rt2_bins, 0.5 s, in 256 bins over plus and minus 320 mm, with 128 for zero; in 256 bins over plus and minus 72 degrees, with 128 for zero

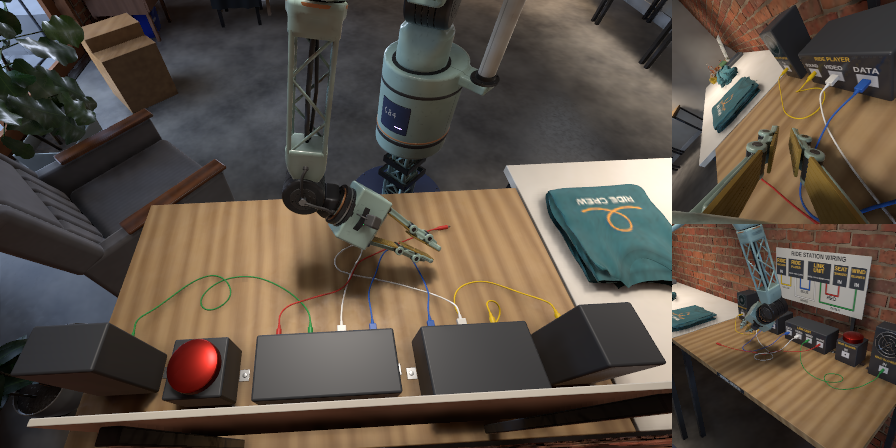R 555 436 98, -51 66 -55, 77 7 -64, 21. Camera 982 574 770, -40 -42 -82, -71 70 -1

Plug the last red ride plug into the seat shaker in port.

0 105 120 127 131 97 170 225
